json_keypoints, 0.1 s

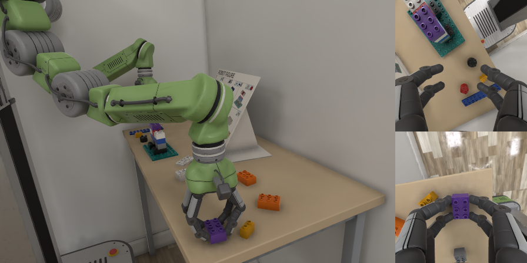R 369 -549 25, 0 0 -100, -99 13 0, 26, tips 19 -22 146, 18 20 146, -18 21 146, -18 -21 146. L 390 102 119, -6 -10 -99, -82 57 0, 66, tips 19 42 144, 18 -39 142, -18 -39 141, -18 39 141. Base. Camera 199 -948 363, 34 89 -31, 92 -38 -8
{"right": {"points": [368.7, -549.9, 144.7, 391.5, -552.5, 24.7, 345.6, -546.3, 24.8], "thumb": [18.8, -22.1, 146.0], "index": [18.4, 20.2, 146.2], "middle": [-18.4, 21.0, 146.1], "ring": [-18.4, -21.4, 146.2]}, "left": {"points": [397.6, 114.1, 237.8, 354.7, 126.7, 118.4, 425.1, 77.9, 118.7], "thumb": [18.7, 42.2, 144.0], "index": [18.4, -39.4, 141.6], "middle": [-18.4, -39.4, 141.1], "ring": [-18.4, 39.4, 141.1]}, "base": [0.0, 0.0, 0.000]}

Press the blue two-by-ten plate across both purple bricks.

{"right": {"points": [369.2, -546.8, 164.6, 383.8, -548.0, 44.6, 353.9, -544.3, 44.7], "thumb": [18.8, 11.9, 128.0], "index": [18.4, -26.8, 116.2], "middle": [-18.4, -24.0, 118.1], "ring": [-18.4, 24.6, 117.2]}, "left": {"points": [398.5, 140.4, 229.6, 361.4, 160.0, 110.2, 419.1, 103.9, 110.2], "thumb": [18.7, 41.2, 143.0], "index": [18.4, -39.4, 140.6], "middle": [-18.4, -39.4, 140.1], "ring": [-18.4, 39.4, 140.1]}}
